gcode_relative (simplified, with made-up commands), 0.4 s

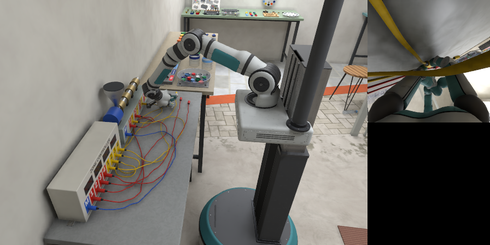R 536 -369 14, -37 -62 -70, -36 -60 72, 38, tips 0 28 100, 13 -2 146, 15 20 106, -17 21 107, -11 -2 146. Base. Camera 290 1096 872, 9 -82 -56, -99 -11 0

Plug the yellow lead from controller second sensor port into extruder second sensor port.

G91 G1 X0.0 Y0.0 Z0.0 A0.0 B0.0 C0.0 S37.7
M100 (index) -14.8 7.5 -11.5
M100 (little) 12.9 4.8 -9.8
